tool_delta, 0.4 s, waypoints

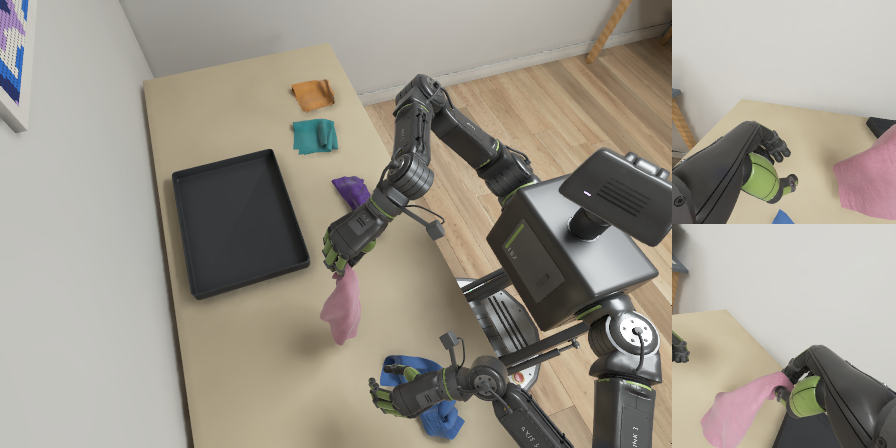R 24 735 350, -18 98 -13, -80 -22 -56, 0, tips 16 44 122, 20 58 125, 4 58 124, -13 54 122, -28 56 109. L 102 910 175, -51 73 46, 72 7 69, 26, tips 15 -26 124, 21 -68 125, 4 -67 125, -12 -68 121, -28 -70 109. Base. Camera 1835, 0 85 52, 100 0 0

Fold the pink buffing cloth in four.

R497486495503508468500t501509496i500492497m500498499r500501500l500500500 L503494501485501516499t500500500i500501501m500500500r500500500l500500500 B500500500
